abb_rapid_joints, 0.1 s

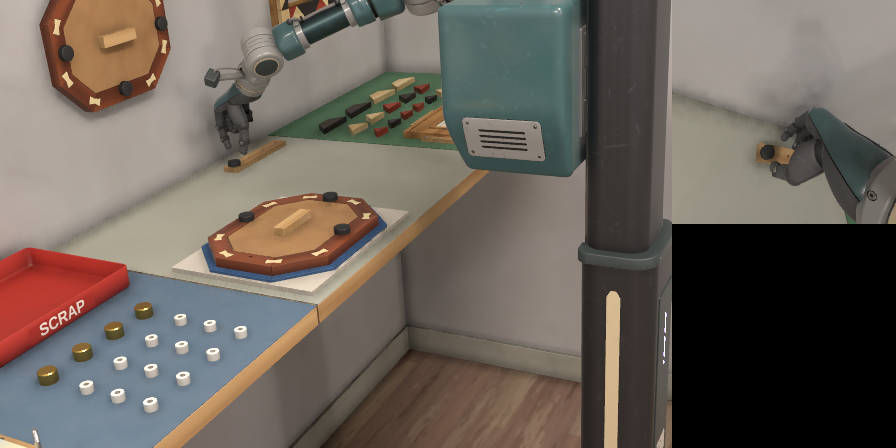R joints 98 35 -119 71 65 -51 71, 727 -232 50, 3 -2 -100, 94 -33 3, 22, tips 15 21 124, 16 73 126, 6 44 74, -10 40 66, -22 39 60. Torso joints 675. Base. Camera -379 1159 577, 50 -78 -38, -86 -50 -9
MoveAbsJ [98.3,35.4,-118.5,71.1,65.4,-50.5,70.8], vmax, fine, tool0;
g_MoveTo 22.3;
Set_thumb [15.2,20.8,124.3];
Set_index [15.6,72.7,125.9];
Set_middle [6.4,43.5,73.7];
Set_ring [-10.2,40.1,65.8];
Set_little [-21.7,38.7,59.7];
Set_torso [675.0];
Set_base [0.0,0.0,0.0];

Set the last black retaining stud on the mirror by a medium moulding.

MoveAbsJ [97.8,34.8,-118.5,70.6,65.1,-50.3,71.3], vmax, fine, tool0;
Set_thumb [15.3,20.6,124.3];
Set_index [15.6,72.9,125.8];
Set_middle [6.3,43.2,73.5];
Set_ring [-10.2,40.1,65.7];
Set_little [-21.5,38.7,59.7];
Set_base [-0.1,-0.1,0.0];
